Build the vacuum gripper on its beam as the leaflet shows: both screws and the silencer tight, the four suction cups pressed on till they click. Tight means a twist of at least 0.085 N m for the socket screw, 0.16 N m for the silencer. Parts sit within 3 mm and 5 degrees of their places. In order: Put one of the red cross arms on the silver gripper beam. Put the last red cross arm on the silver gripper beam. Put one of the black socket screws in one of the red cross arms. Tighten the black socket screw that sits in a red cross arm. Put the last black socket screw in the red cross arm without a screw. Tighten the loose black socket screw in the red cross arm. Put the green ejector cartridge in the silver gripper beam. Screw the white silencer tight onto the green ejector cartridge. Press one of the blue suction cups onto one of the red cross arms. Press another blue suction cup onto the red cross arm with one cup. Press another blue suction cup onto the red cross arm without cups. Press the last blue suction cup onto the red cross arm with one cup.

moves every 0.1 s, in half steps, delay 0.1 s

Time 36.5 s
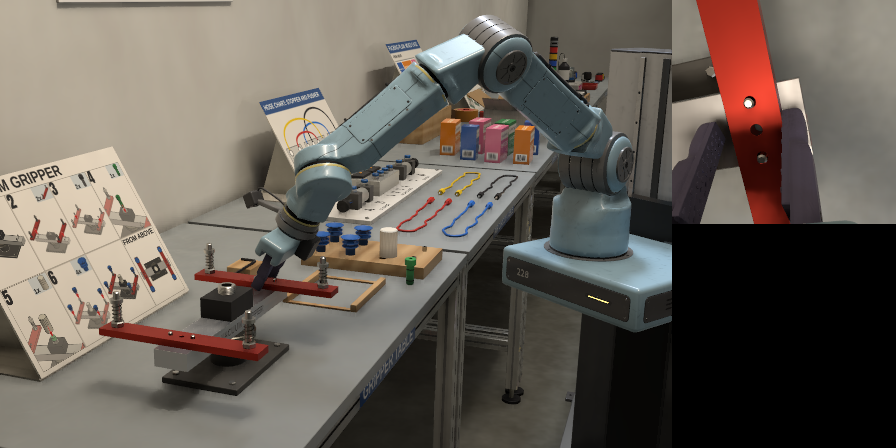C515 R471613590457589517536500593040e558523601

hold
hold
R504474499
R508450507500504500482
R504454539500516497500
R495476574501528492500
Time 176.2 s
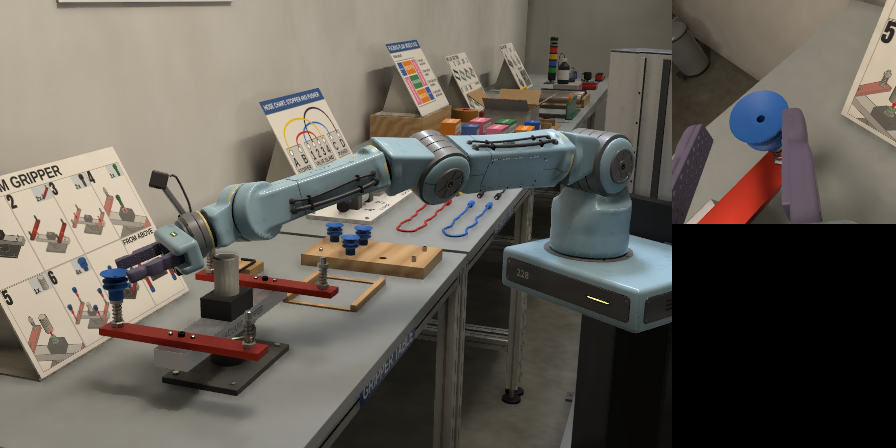C515 R424591539416527454453502588048e536569604

hold
R505474506
R514450515499500498506
R522446533498502494500
R523470550500506487500e511388534
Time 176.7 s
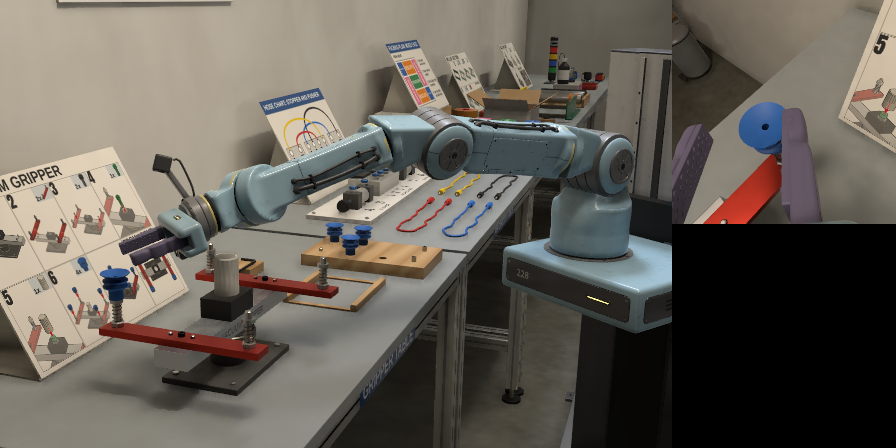C515 R426584542416528454453503588048e537559605

R525486576498512481500
R528498601498518474500
R532506616497520472500
R535512621498524471500
R538514631497528470500
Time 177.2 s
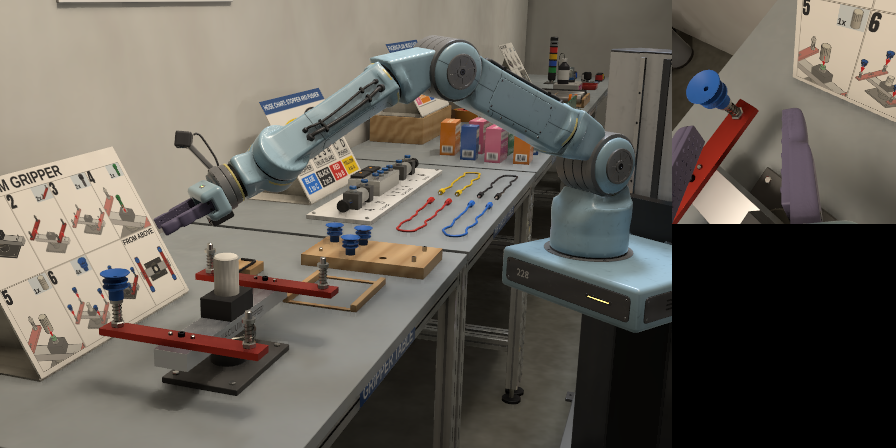C515 R434583565417544465467513593054e541530617

R544512629498528471500
R547516630500530473500
R555518626498532474500
R559522623499534476500
R561524624502536479500
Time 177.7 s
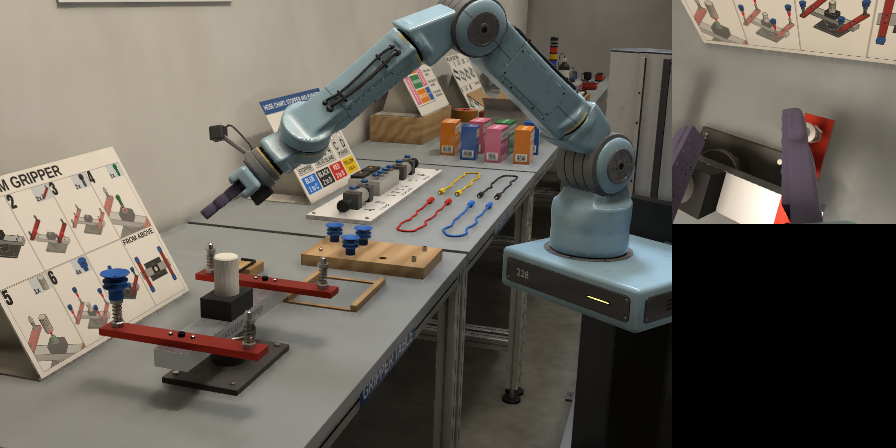C515 R449588603425565487501520598054e554509622

R564522619501536482500
R567522623501536482500
R567524623502538483500
R565522617505538486500
R567522620506538488500
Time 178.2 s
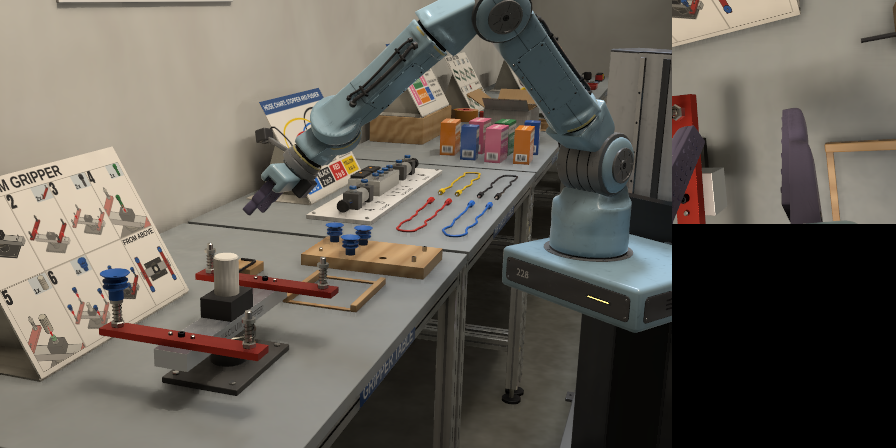C515 R468594634436576512535515592054e562504618

R568522621507540490500
R569524616510540493500
R573526611511538494500
R579530609509538496500
R582534606510540497500
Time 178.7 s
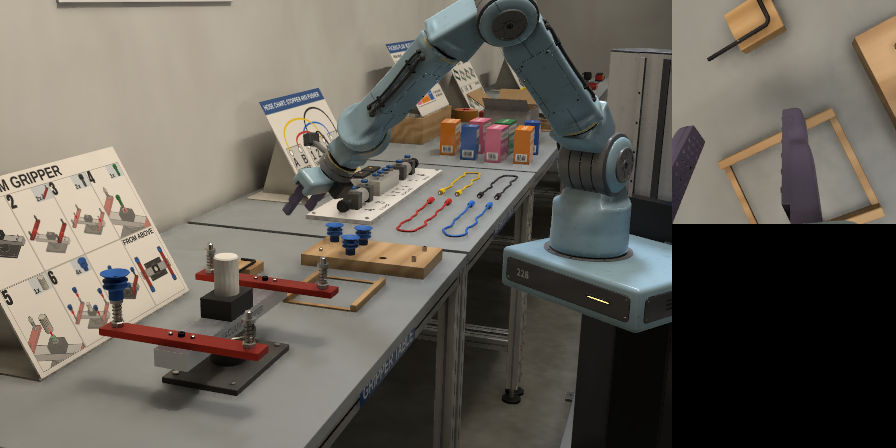C515 R485601662449579535563506577054e564505615

R585536601513538500500
R584536592514536502500e474500535
R574532582512532503500e473506530
R555526556510522503500e475508524
R535516536507514502500
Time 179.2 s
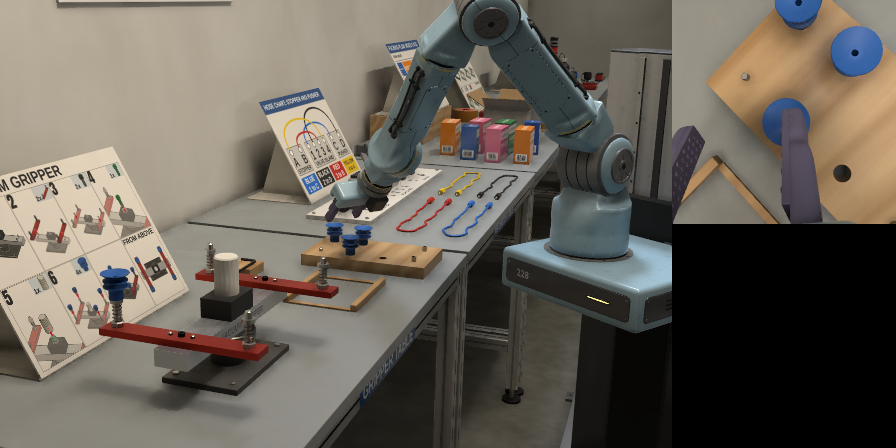C515 R508610688464573558585500552054e557506623

R515506516
hold
hold
hold
R494522495497502500500
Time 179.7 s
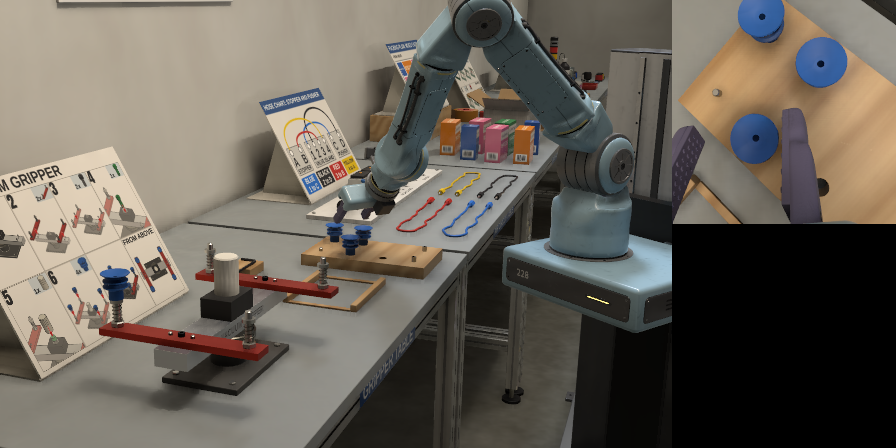C515 R510611690466572560587500550054e556506624

R490542490
R490542493497500500500
R496532495
R499528498
R498526497500500500460
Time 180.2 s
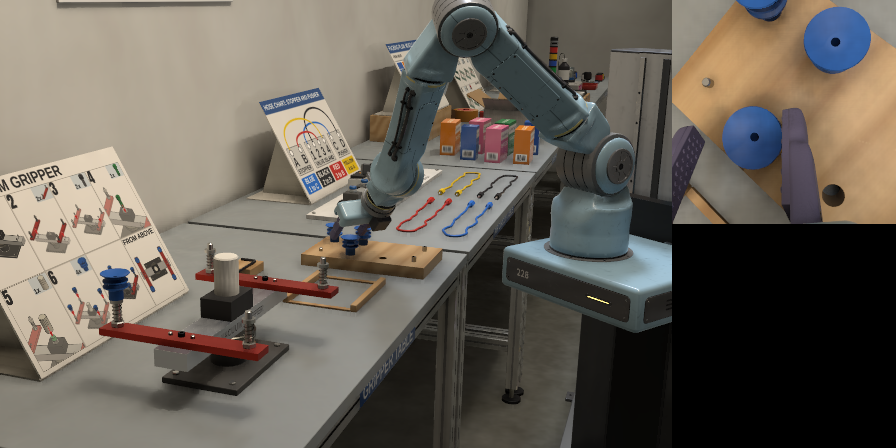C515 R509620688466574559587501549054e550511627

R496516498500500500460
R496504498500500500460
R497500500500500500460
R497500500500500500490
R500500500500500500490
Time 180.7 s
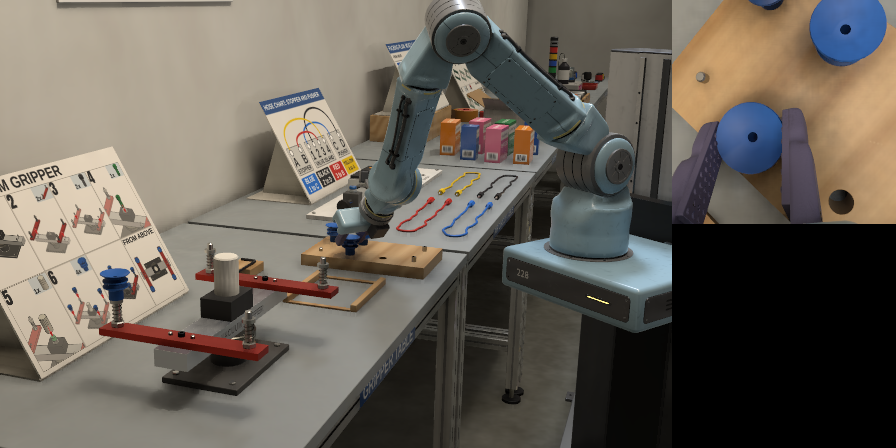C515 R508623688466573559587501549037e547513627

R500500500500500500490
hold
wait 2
R500478500
R500456500
R498450494
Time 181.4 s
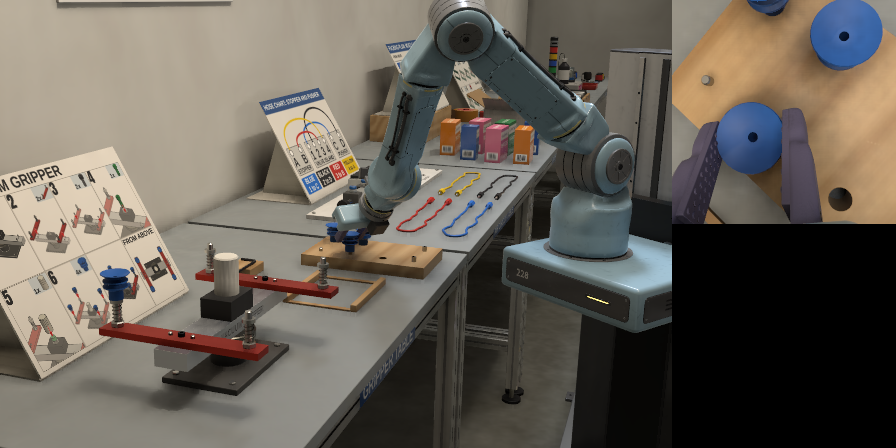C515 R508620688466573559587501549038e549512626

R492456486500496500500
R480460463500490500500e540500440
R470462440500484500500e547520410
R457464415501480502500e555544384
R449464401501476502500
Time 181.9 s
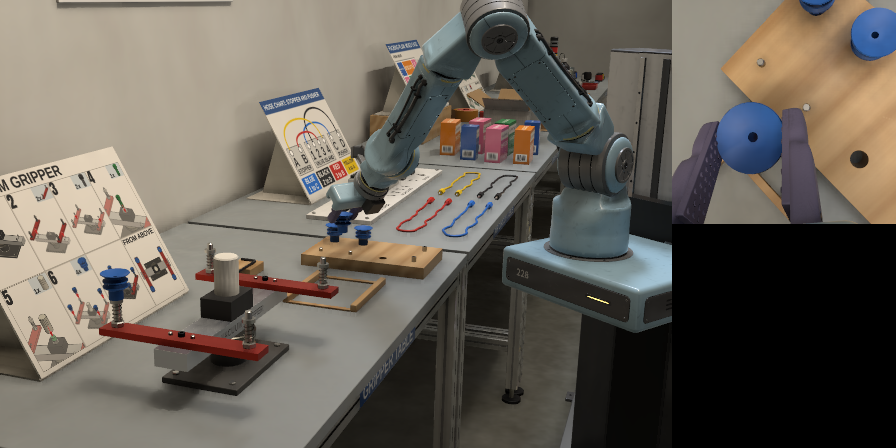C515 R503608678461574555582501557038e560510612

R446466388501472502500
R451468384500472500500
R457472385500472500500
R461474382501472502500
R466478378501472502500
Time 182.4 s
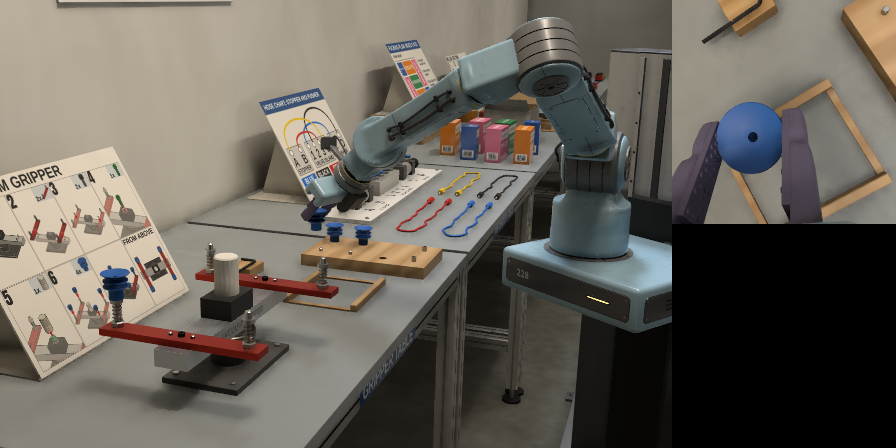C515 R489600647448573543565501576038e575523587

R469480376500472500500
R472482376500472500500
R475482376500472500500
R474484372500470500500
R474484375498472501500
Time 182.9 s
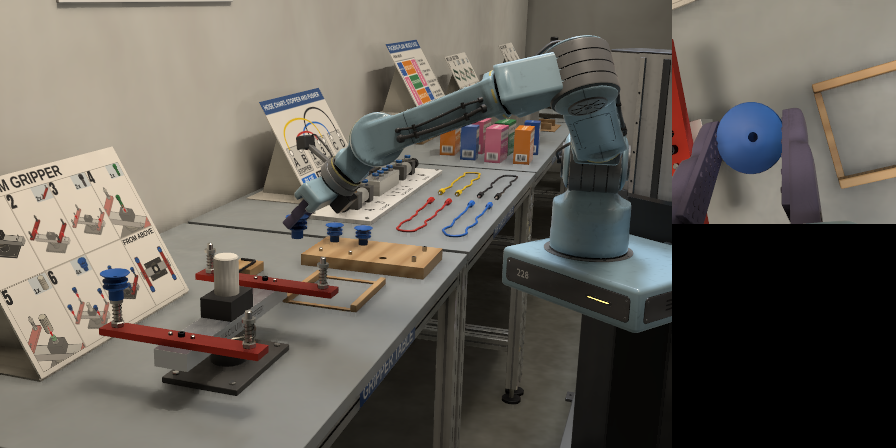C515 R481594612438573528542501591038e587529578

R474482375498472501500
R477484375500472500500
R480486373500470500500
R483488370498470501500
R489490371498472501500
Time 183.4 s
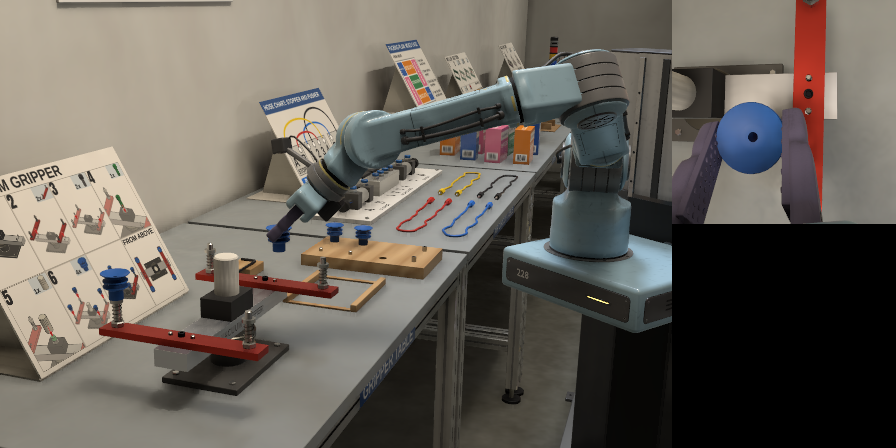C515 R475590577432573510516501599038e589534575

R495492374500472500500
R501494372500470500500
R506498371500470500500
R508500374498472501500
R509500378498474501500
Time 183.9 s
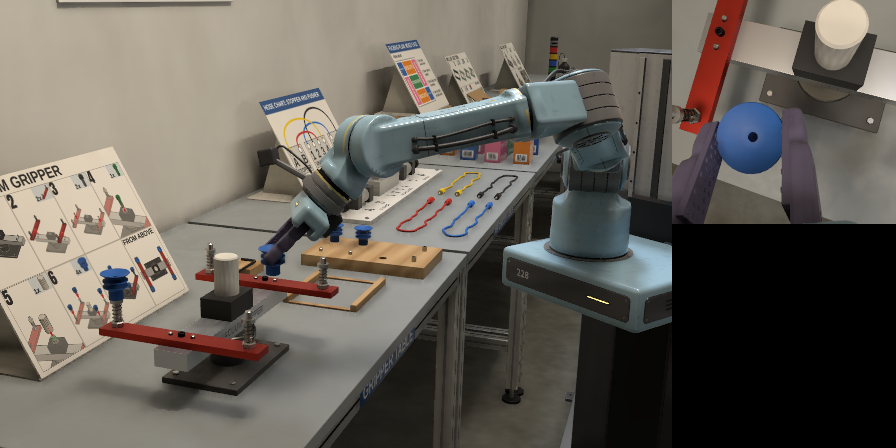C515 R475588542432573492489501599038e587540573

R508500404499478498500
R505502434499484498500
R501498464
R500500487
R500500500
